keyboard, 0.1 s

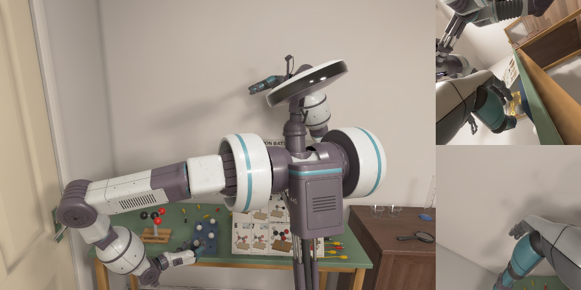R 171 215 1468, -93 38 2, 7 13 99, 119, tips 21 -14 152, 30 130 154, 6 130 155. L -94 864 1157, 30 -2 95, -94 15 30, 38, tips 21 -29 153, 34 -87 155, 9 -87 154. Base. Camera 926, 0 32 95, 100 -1 0

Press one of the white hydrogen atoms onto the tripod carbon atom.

L> f1 w2
